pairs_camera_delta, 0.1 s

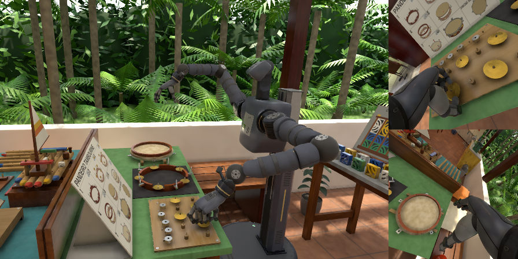R -179 -179 1611, -4 96 26, -98 1 -17, 96, tips 15 -12 123, 21 106 124, 4 106 125, -13 107 122, -28 104 102. L 32 344 938, -6 97 25, 95 -2 31, 22, tips 17 -21 106, 17 -72 108, 6 -44 69, -10 -40 61, -21 -39 55. Base. Camera 581, 4 -96 -26

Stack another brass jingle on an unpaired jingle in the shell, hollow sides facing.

R: position x=+0 y=+0 z=+0 | L: position x=+0 y=-11 z=-3 grip=-15 thumb thumb_x=+0 thumb_y=-2 thumb_z=-1 index index_x=+0 index_y=+4 index_z=-1 middle middle_x=+0 middle_y=+0 middle_z=-2 ring ring_x=+0 ring_y=+0 ring_z=-1 little little_x=+0 little_y=-1 little_z=-1 | base forward=+0 left=+0 turn_left=+0.0
